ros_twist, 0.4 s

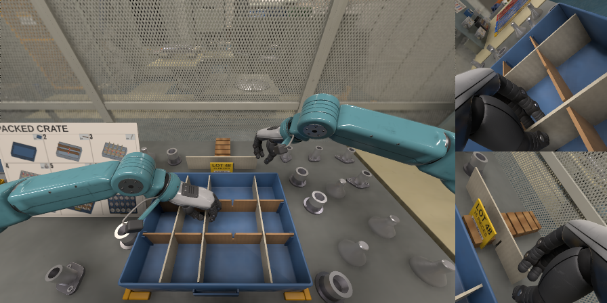R 520 -117 1008, 1 0 -100, 88 48 1, 16, tips 15 31 124, 24 62 126, 6 62 125. L 361 63 930, 2 -9 -100, -12 99 -9, 12, tips 15 -34 124, 24 -60 126, 6 -61 125. Base. Head 0 41. Camera 160 0 1351, 75 0 -66, 0 -100 0

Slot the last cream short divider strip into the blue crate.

right_twist: {linear: {x: 0.134, y: 0.231, z: -0.012}, angular: {x: 0.03, y: -0.04, z: -0.82}}
right_gripper: {position: 0.016}
right_thumb: {thumb_x: 0.000, thumb_y: 0.000, thumb_z: 0.000}
right_index: {index_x: 0.000, index_y: 0.000, index_z: 0.000}
right_middle: {middle_x: 0.000, middle_y: 0.000, middle_z: 0.000}
left_twist: {linear: {x: 0.004, y: 0.031, z: 0.138}, angular: {x: 0.01, y: 0.01, z: -0.01}}
left_gripper: {position: 0.017}
left_thumb: {thumb_x: -0.001, thumb_y: -0.002, thumb_z: 0.002}
left_index: {index_x: 0.000, index_y: 0.004, index_z: -0.001}
left_middle: {middle_x: 0.000, middle_y: 0.003, middle_z: 0.000}
cmd_vel: {linear: {x: 0.000, y: 0.000}, angular: {z: 0.000}}
head: {pan: 0.00, tilt: 0.00}
